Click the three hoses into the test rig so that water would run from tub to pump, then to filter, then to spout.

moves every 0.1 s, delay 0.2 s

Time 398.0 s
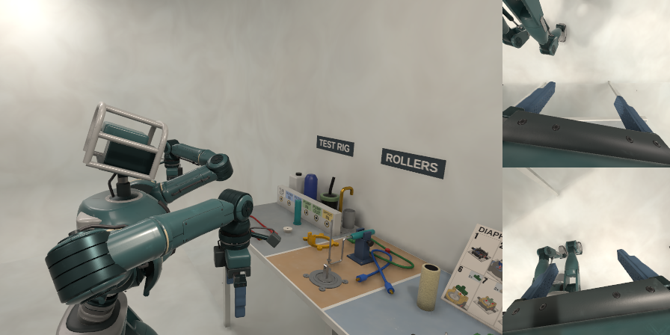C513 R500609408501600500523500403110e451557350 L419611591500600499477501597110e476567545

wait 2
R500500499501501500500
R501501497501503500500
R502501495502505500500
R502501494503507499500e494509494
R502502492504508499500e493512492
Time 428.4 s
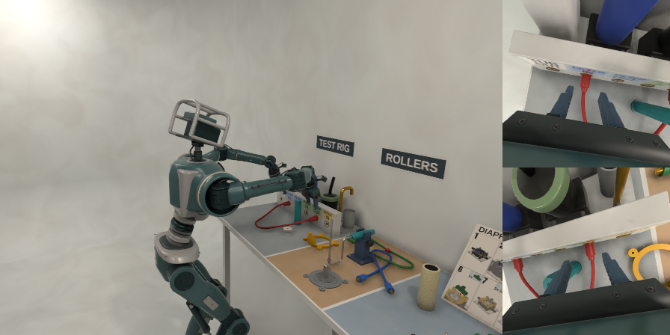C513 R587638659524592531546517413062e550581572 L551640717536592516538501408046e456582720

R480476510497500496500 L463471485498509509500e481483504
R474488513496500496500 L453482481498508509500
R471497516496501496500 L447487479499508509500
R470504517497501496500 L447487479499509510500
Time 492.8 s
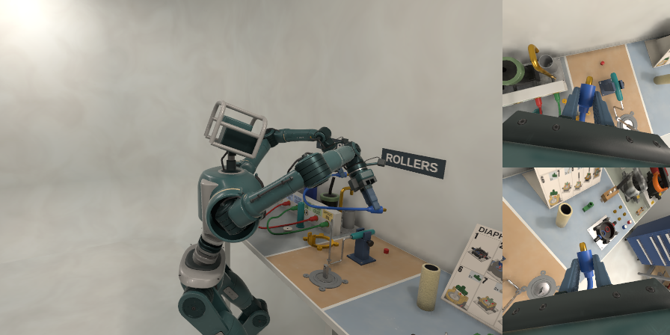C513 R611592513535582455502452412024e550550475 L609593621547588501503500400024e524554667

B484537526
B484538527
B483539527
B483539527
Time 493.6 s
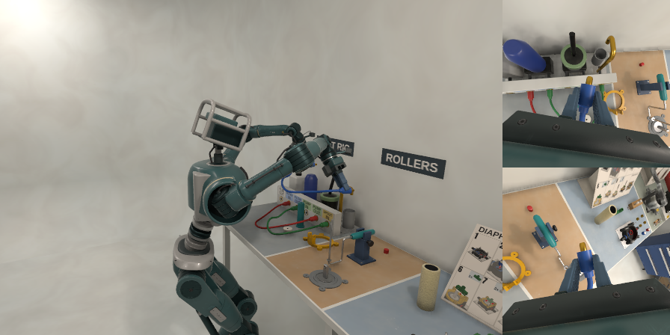C513 R599592567542582462516452414024e545550520 L579593673546588509519500402024e488554705

B483539527
B484538526
B485537526
B485536525
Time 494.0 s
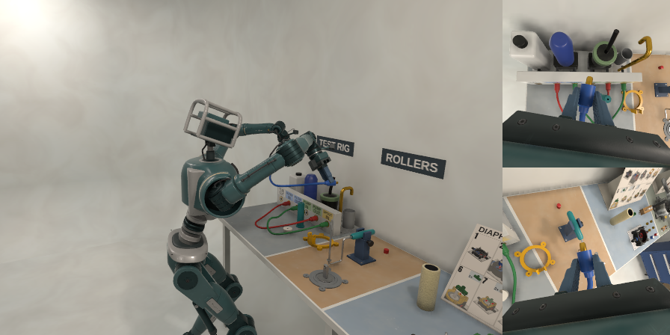C513 R589592594545582465523452415024e539550542 L561593698545588513527500404024e468554722

B485535525
B485534524
B486532522
B487530521
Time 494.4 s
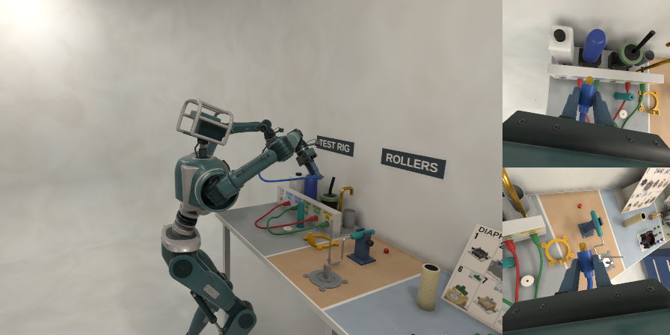C513 R579592617547582469529452417024e533550562 L543593719544588516535500406024e448554736

B488528520
B489527519
B490525517
B491523516
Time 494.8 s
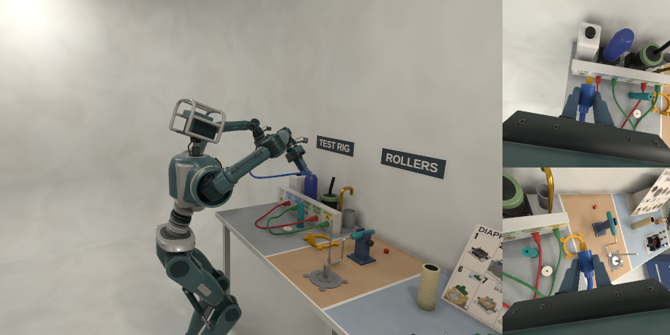C513 R569592635549582472534452419024e527550578 L527593735543588519540500408024e431554746

B492520514
B492518512
B493515510
B495513509
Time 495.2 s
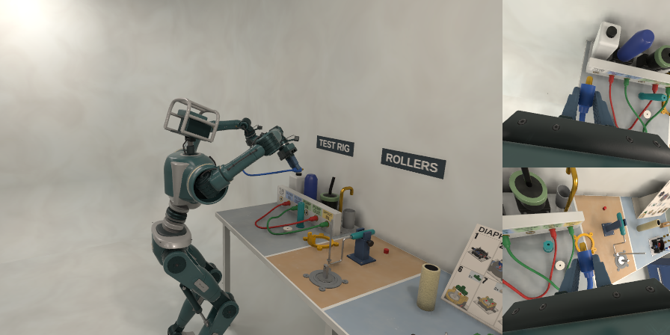C513 R562592648550582474538452421024e522550589 L515593746542588521544500410024e419554753

B496510507
B497508506
B498505504
hold
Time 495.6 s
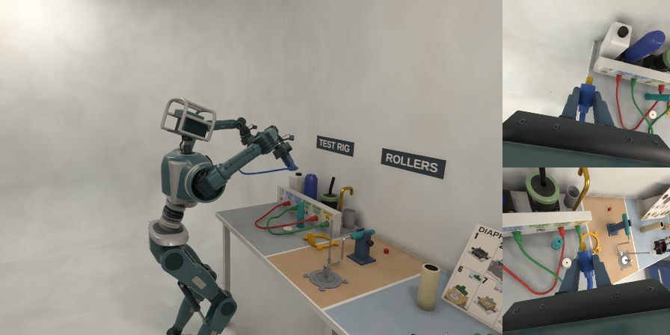C513 R557592655551582475540452422024e519550595 L508593752542588522546500411024e412554756

hold
hold
hold
hold
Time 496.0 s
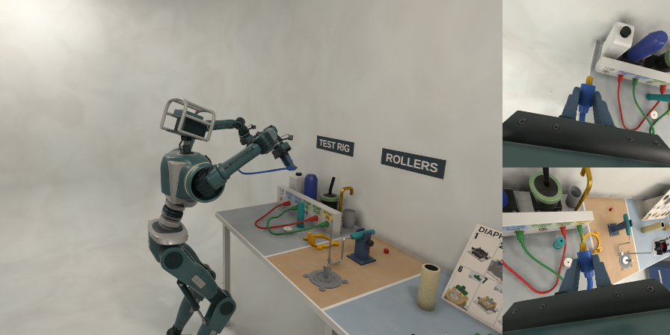C513 R557592655551582475540452422024e518550595 L508593752542588522547500411024e411554757

R498506505 L502506495
R496513511 L506514489
R493522520 L511526480
R491530527 L514535474
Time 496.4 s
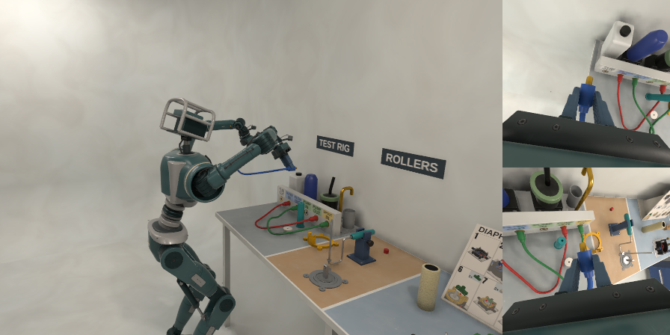C513 R556595658551582475540452422024e519551597 L509595750542588522547500412024e413554757

R490536530 L516541471
R492538530 L518544472e528502493
R498539525 L519544479e528505493
R505540518 L519543489e527510495
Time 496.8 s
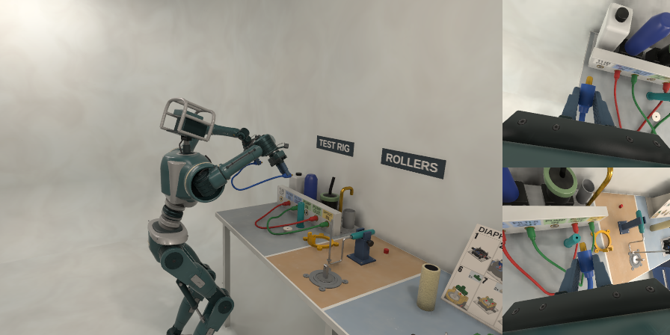C513 R552610670551582475540451422024e520557610 L516613738541588522547500412024e423555755

R513542512 L520543499e526515498
R519543509 L521543505e525517498
R521543507 L521543507e523521499
R520543507 L521542507e522530502
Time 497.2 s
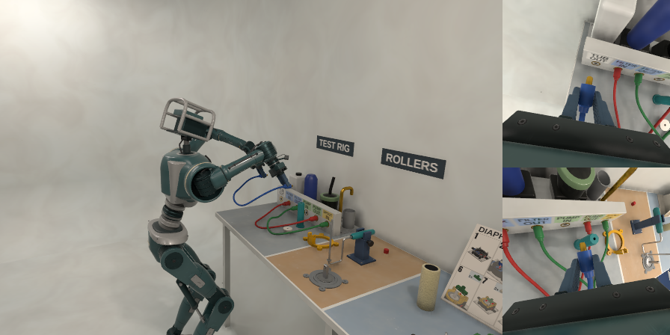C513 R557628676551582474539451422024e522567617 L525632737541588521547500412024e435561753

R519540506 L519540506e521531501
R517538505 L518539504
R516533502 L516535501
R513529501 L513531498
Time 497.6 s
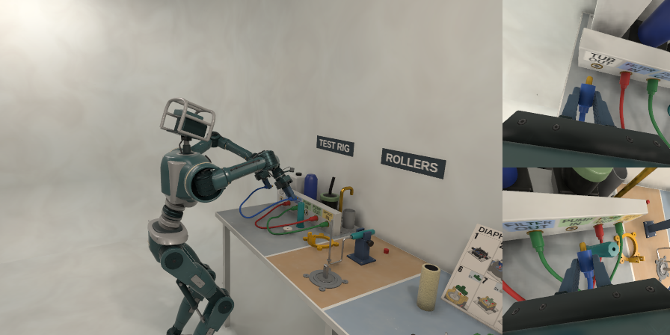C513 R565646679551582474539451422024e524579623 L533650739541588521547499412024e445573753

R512525501 L512529496
R511523501 L510526496501500500500
R508517501 L508520497
R504511500500499500500 L505512498
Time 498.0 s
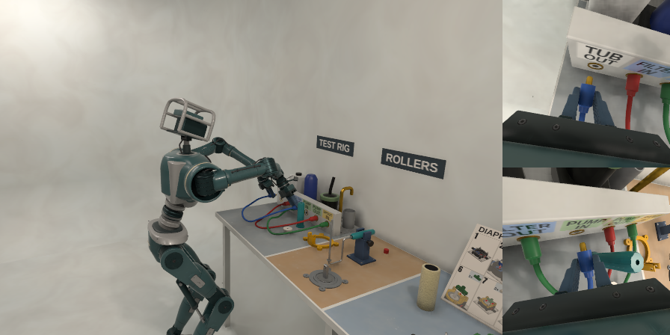C513 R571657679551582475539451422024e524587626 L538663737542588522547500412024e452581750

R502505500 L502505499
L500502499
hold
L500500500
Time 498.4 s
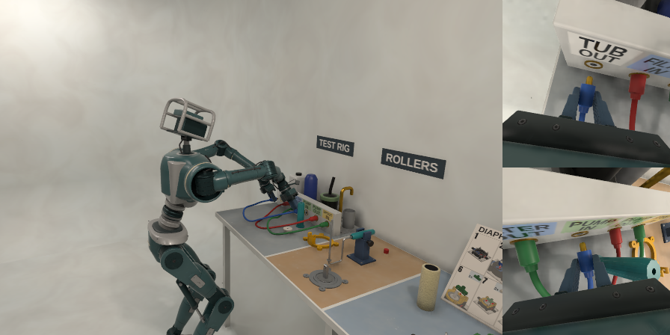C513 R572661679551582475540451422024e524589626 L540666737542588522547500412024e454583749

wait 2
R502503499 L503500501
R504507499 L506501502
R505508499 L508502503
R506507500 L508502503
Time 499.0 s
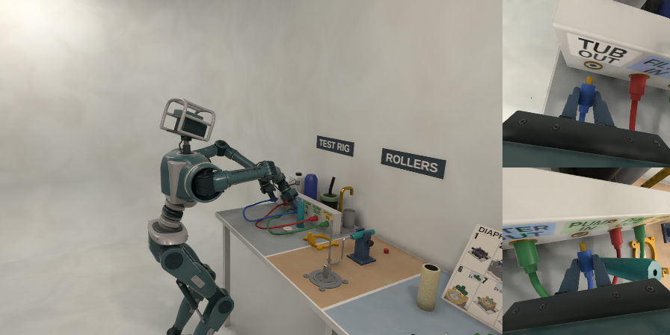C513 R573662679551582475540452422024e524590626 L541666737542588522547500412024e454584748

R505505501 L506501503
R505502502 L505500503
R507499503 L507499504
R509499504 L509499504
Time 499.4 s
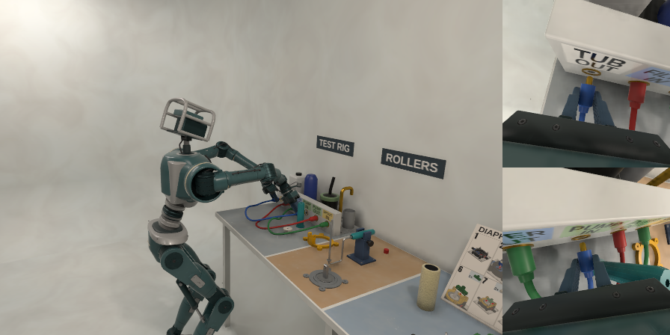C513 R575664680551582475540451422024e524592628 L544667738542588522547500412024e456586747

R510500506 L510500505
R511500506 L510500506
R514499507 L513499507
R515499508 L514499508
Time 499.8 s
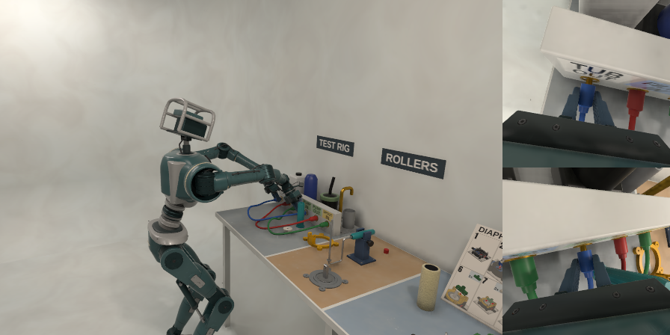C513 R579664681550583474540451422024e521596631 L548667740541589521547500411024e458588746

R515500507 L514499508e507501493
R513500506 L512499507e503499496
R512499506502498497500
hold
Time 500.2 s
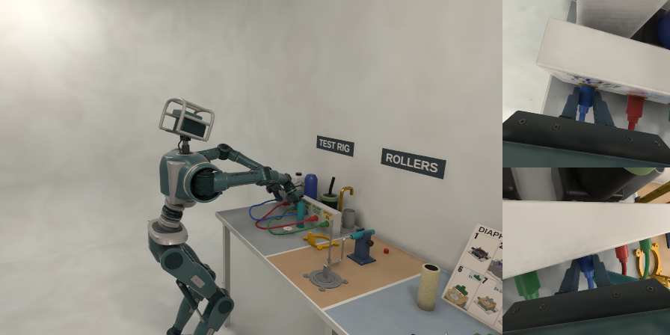C513 R580664682549583473540451422024e519599635 L549667741540589521546500411024e460589744

hold
R507499503 L506499503
R503499501 L502499501
R500499500 L499499500
R498499499 L498499500
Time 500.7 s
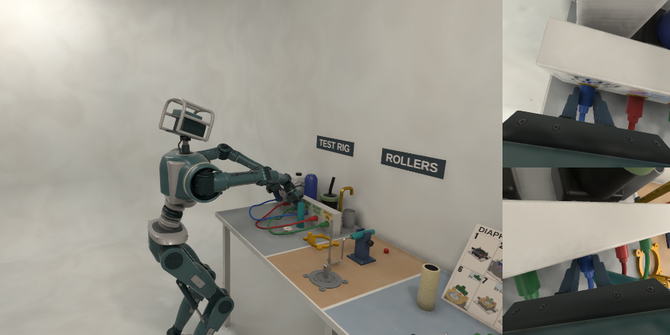C513 R580664682550583474540451422024e521597633 L549667741540589521546500411024e459588745

L498499500
hold
hold
R500499499500501500522 L500499500500500500522
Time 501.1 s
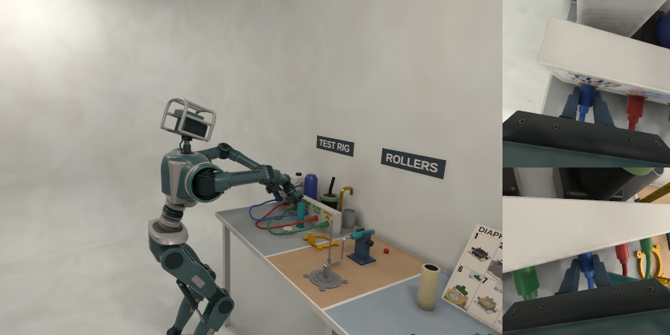C513 R580664682551582475540452422024e522595631 L549667741542588521546500411024e459587745

R501500499 L501500500
R501500499
L500500500
R498496501 L498496499
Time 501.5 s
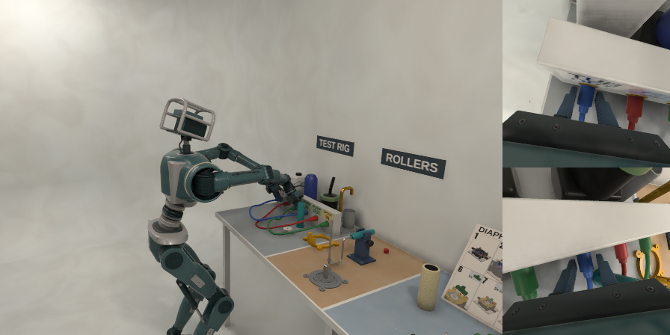C513 R581664682551582475539452422046e521596631 L549667741542588521546500411043e459588745

R495491503 L495491498
R491484504 L492483496
R488478505 L490476494
R487470504 L489467494
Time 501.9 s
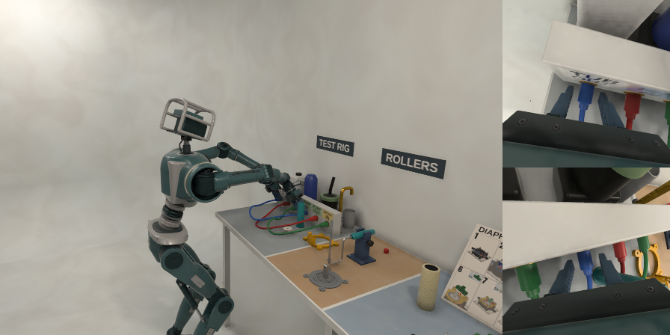C513 R579661683551582475539452422046e522593631 L547663740542588521546500411046e457585746

R487465501 L488462494
R486461497 L486458493499499500500e486473504
R483462493 L483458491
R475469487 L475468487
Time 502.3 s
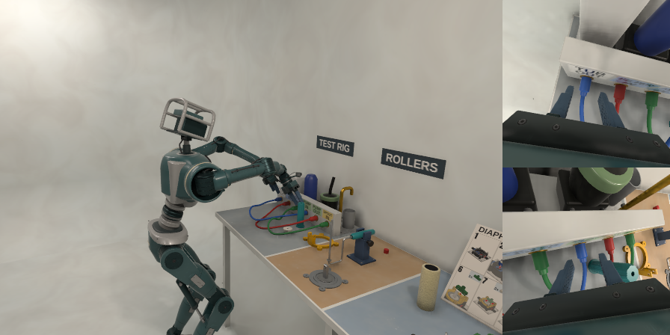C513 R573646683551582475539452422046e522583628 L542647737542588521547499412046e451574749

R467477483 L467478483
R463482481 L463485481
R463484481e499476481 L463487481
R471487486 L472490485
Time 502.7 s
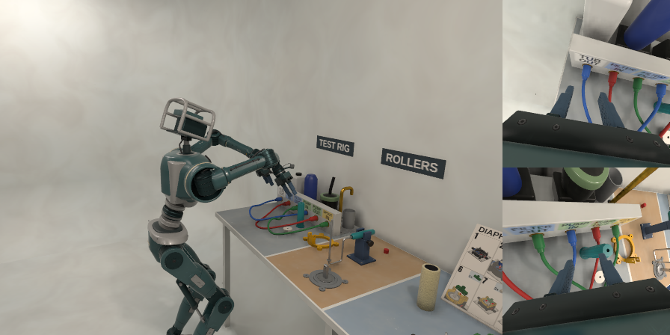C513 R559635676552582476540452422046e524571618 L529636730542588522547499412046e441565752

R481490491 L482492491
R492495496 L492497496
hold
L500500499
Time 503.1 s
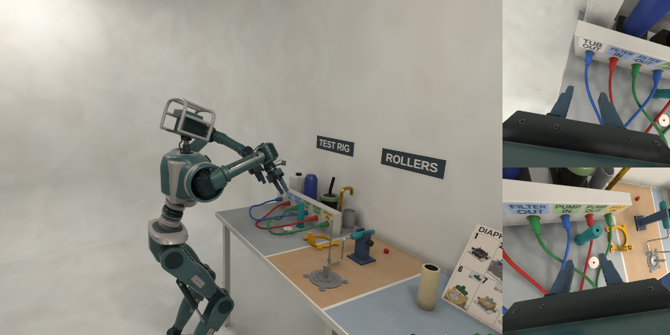C513 R551630672551582475540452422046e523565613 L520632726542588522547499412046e436562753

R500501500
L500500500
hold
R500500500
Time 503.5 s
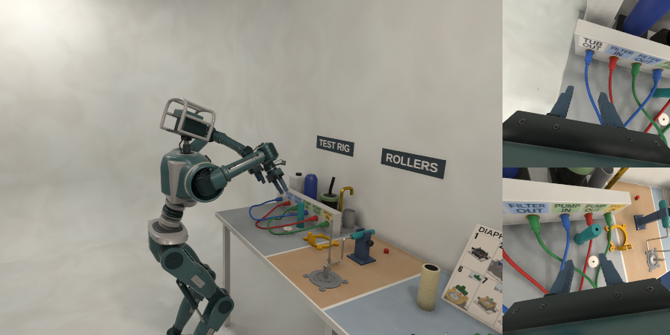C513 R551630672551582475540452422046e523565613 L520632726542588522547499412046e436562753

hold
hold
hold
hold
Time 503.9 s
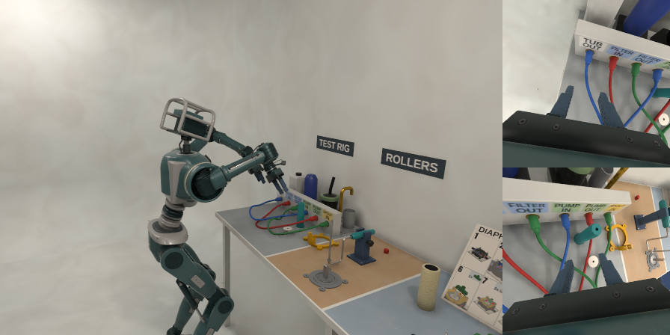C513 R551630672551582475540452422046e523565613 L520632726542588522547499412046e436562753

hold
hold
hold
hold
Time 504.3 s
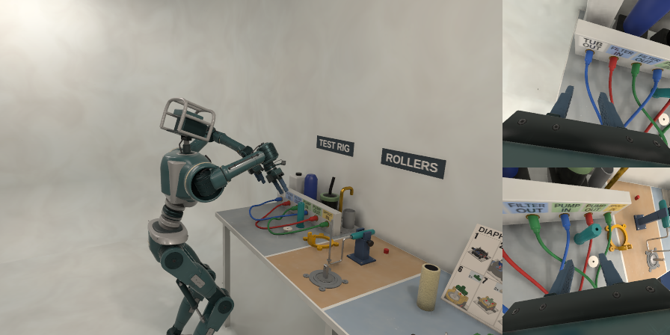C513 R551630672551582475540452422046e523565613 L520632726542588522547499412046e436562753

done
